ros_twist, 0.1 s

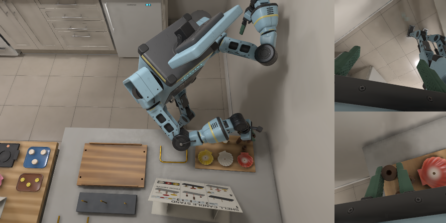R 565 78 120, 47 37 -80, 61 -79 0, 25. L 130 477 374, -1 0 -100, 0 -100 0, 110. Base. Camera 591 -582 1378, -34 30 -89, 69 73 -2

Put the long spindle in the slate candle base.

right_twist: {linear: {x: -0.021, y: -0.050, z: 0.219}, angular: {x: -0.01, y: 0.01, z: -0.15}}
right_gripper: {position: 0.019}
left_twist: {linear: {x: 0.000, y: 0.000, z: 0.000}, angular: {x: 0.00, y: 0.00, z: 0.00}}
left_gripper: {position: 0.110}
cmd_vel: {linear: {x: 0.000, y: 0.000}, angular: {z: 0.00}}
